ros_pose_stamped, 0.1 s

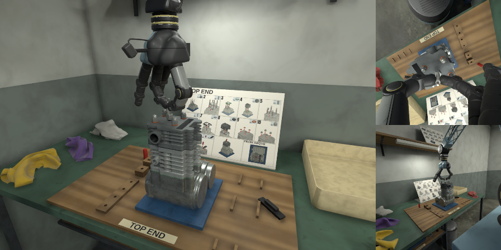R 626 -121 299, 0 0 -100, 40 92 0, 5, tips 0 -16 157, 30 108 169, 0 12 159, -30 109 169. Base. Camera 204 -407 442, 82 45 -35, 48 -88 -1
pose: {position: {x: 0.6264, y: -0.1212, z: 0.2991}, orientation: {x: 0.204, y: 0.979, z: -0.001, w: 0.001}}
gripper: {position: 0.0052}
thumb: {thumb_x: 0.0000, thumb_y: -0.0164, thumb_z: 0.1573}
index: {index_x: 0.0303, index_y: 0.1083, index_z: 0.1693}
middle: {middle_x: 0.0000, middle_y: 0.0121, middle_z: 0.1591}
ring: {ring_x: -0.0303, ring_y: 0.1086, ring_z: 0.1692}
base: {forward: 0.0000, left: 0.0000, turn_left: 0.000}

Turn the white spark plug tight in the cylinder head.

pose: {position: {x: 0.6263, y: -0.1215, z: 0.2991}, orientation: {x: 0.385, y: 0.923, z: -0.002, w: 0.003}}
gripper: {position: 0.0000}
thumb: {thumb_x: 0.0000, thumb_y: -0.0119, thumb_z: 0.1548}
index: {index_x: 0.0303, index_y: 0.1006, index_z: 0.1742}
middle: {middle_x: 0.0000, middle_y: 0.0046, middle_z: 0.1554}
ring: {ring_x: -0.0303, ring_y: 0.1008, ring_z: 0.1741}
